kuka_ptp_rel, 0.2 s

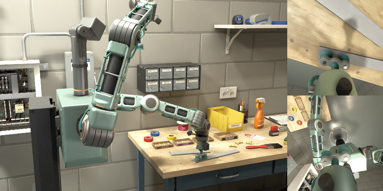R joints 165 2 58 69 -44 -110 99, 317 28 1530, 0 0 -100, 0 -100 0, 40. L joints 89 -11 28 26 50 -52 66, 703 112 915, 1 0 -100, 99 14 1, 40. Torso joints 761. Camera -116 -1303 1641, 32 92 -23, 95 -32 0

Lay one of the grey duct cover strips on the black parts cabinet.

R: PTP_REL {A1 -0.15, A2 -0.10, A3 -0.04, A4 -0.19, A5 0.01, A6 -0.05, A7 -0.07}
L: PTP_REL {A1 -1.77, A2 -0.61, A3 -2.36, A4 -2.04, A5 -2.32, A6 -1.47, A7 1.59}
